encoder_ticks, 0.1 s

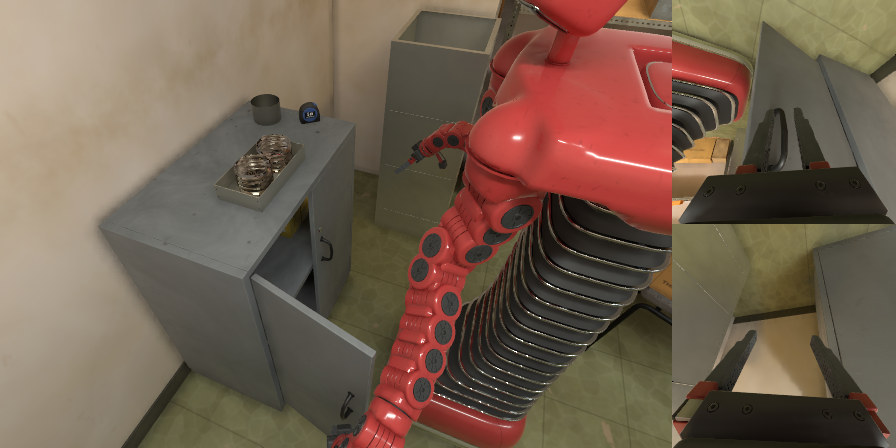R joints 60 0 29 35 66 -26 6, 407 -453 706, 54 -20 -82, 34 94 0, 80. L joints 31 11 27 7 64 -34 -142, 291 488 552, 25 -48 -84, 89 45 0, 28. Torso joints 564. Camera 179 779 1616, 28 -65 -71, -92 -39 -1
2732,2049,2383,2449,2794,1748,2118,80,2404,2173,2351,2123,2773,1656,438,28,564

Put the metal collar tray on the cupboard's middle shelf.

2734,2049,2383,2450,2795,1747,2118,80,2371,2174,2391,2124,2806,1637,441,28,563
